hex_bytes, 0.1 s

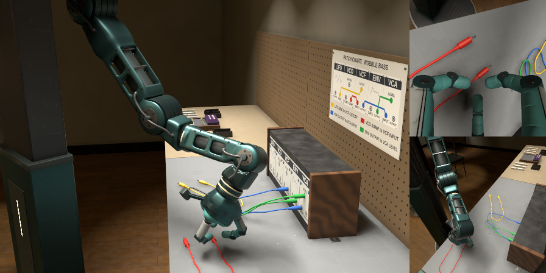R 14 540 1013, -13 87 47, 72 -24 65, 28, tips 0 -22 136, 19 11 137, -20 12 137. Base. Camera 576, -1 27 96, 100 2 0

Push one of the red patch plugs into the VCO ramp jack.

822819851800800800CEE800800800800800800800800800800800800
